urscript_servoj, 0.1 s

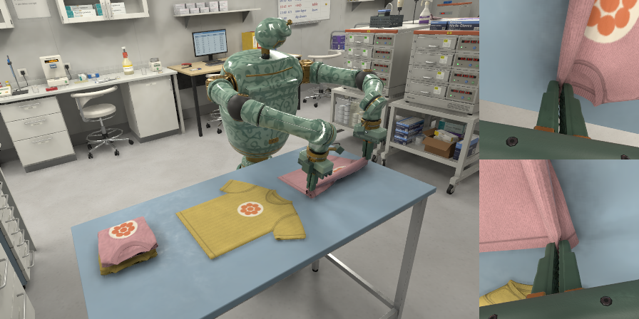R joints 104 18 -106 53 -106 104 86, 623 -183 43, -17 0 -98, 98 6 -17, 3. L joints 100 21 -92 73 121 -104 -2, 602 121 58, -1 0 -100, -100 -6 1, 4. Torso joints 227. Base. Camera 1318 -837 606, -79 44 -43, 51 86 -7
servoj([1.8207, 0.3228, -1.8566, 0.9219, -1.8578, 1.8214, 1.5002]) # right
rq_move(247) # right
servoj([1.7500, 0.3724, -1.6134, 1.2717, 2.1193, -1.8168, -0.0414]) # left
rq_move(246) # left
set_torso([0.227])
set_base([0.000, 0.000, 0.0000])

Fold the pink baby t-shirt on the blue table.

servoj([1.8038, 0.2928, -1.8598, 0.8596, -1.8577, 1.8167, 1.4834]) # right
rq_move(248) # right
servoj([1.7199, 0.3484, -1.5993, 1.2017, 2.0825, -1.7940, -0.1070]) # left
rq_move(241) # left
set_base([0.000, 0.000, -0.0002])
